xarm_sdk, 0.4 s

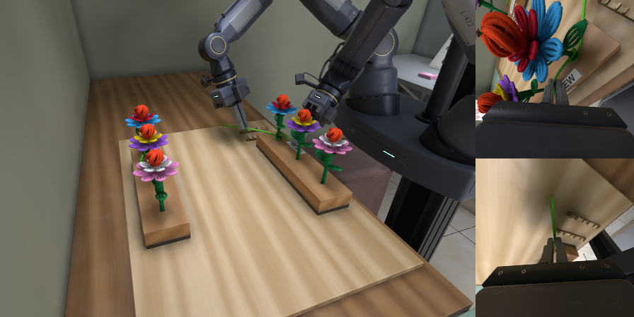R 478 -200 66, -28 30 -91, -85 -53 8, 5. L 391 -44 77, 66 20 -73, -59 -47 -66, 5. Base. Camera 780 517 432, -32 -79 -53, -93 36 2
right.set_servo_cartesian([477.7, -200.1, 66.1, 174.7, 23.5, -60.2])
right.set_gripper_position(37)
left.set_servo_cartesian([390.6, -43.6, 77.4, -137.9, -11.0, -61.1])
left.set_gripper_position(36)
base.move(0.0, 0.0, 0.0)

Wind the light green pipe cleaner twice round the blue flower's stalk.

right.set_servo_cartesian([455.5, -212.7, 64.6, 169.8, 24.0, -73.0])
right.set_gripper_position(2)
left.set_servo_cartesian([390.6, -44.1, 78.0, -137.9, -11.0, -61.1])
left.set_gripper_position(141)
